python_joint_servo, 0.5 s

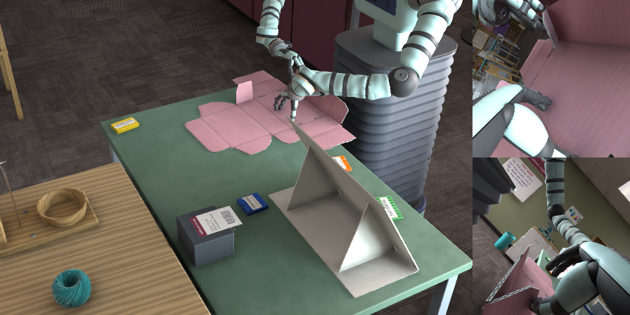R joints 36 50 -57 103 140 -45 -73, 359 -49 882, -4 57 -82, -5 82 57, 43, tips 12 12 104, 18 68 106, 4 68 105. L joints 48 34 -56 84 95 -61 -37, 469 53 814, 14 -1 -99, 4 100 -1, 79, tips 13 5 103, 18 -86 105, 3 -87 105. Torso joints 289. Base. Camera 1421 1503 1901, -37 -71 -59, -88 47 0
right.servo_j([0.624, 0.879, -0.991, 1.790, 2.450, -0.792, -1.275])
right.gripper.move(0.043)
right.move_thumb(0.012, 0.012, 0.104)
right.move_index(0.018, 0.068, 0.106)
right.move_middle(0.004, 0.068, 0.105)
left.servo_j([0.832, 0.602, -0.979, 1.466, 1.654, -1.068, -0.637])
left.gripper.move(0.079)
left.move_thumb(0.013, 0.005, 0.103)
left.move_index(0.018, -0.086, 0.105)
left.move_middle(0.003, -0.087, 0.105)
torso.move(0.289)
base.move(0.000, 0.000, 0.000)

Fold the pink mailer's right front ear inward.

right.servo_j([0.637, 0.957, -0.945, 1.793, 2.540, -0.831, -1.274])
right.gripper.move(0.044)
right.move_thumb(0.013, 0.011, 0.104)
right.move_index(0.018, 0.069, 0.106)
left.servo_j([0.830, 0.592, -0.988, 1.449, 1.648, -1.070, -0.642])
left.gripper.move(0.077)
left.move_thumb(0.013, 0.004, 0.103)
left.move_index(0.018, -0.086, 0.106)
left.move_middle(0.006, -0.087, 0.106)
torso.move(0.290)
